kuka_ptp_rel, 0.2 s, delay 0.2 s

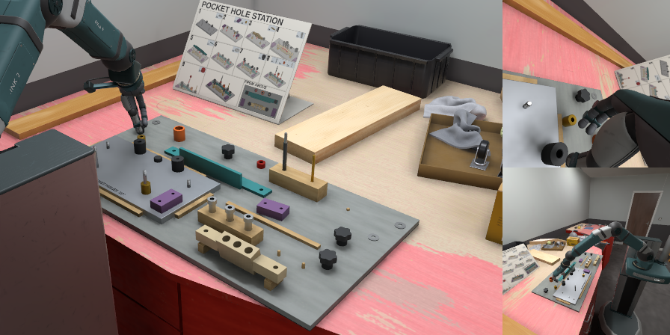R joints 64 49 80 19 -20, 360 -601 94, -21 -4 -98, 67 -73 -12, 38, tips 15 20 125, 24 73 125, 6 74 125. Torso joints 753. Base. Camera -740 291 779, 55 -67 -50, -77 -64 1

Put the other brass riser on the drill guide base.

PTP_REL {A1 -0.25, A2 2.69, A3 -3.46, A4 1.15, A5 -0.81}
GRIP(37.8)
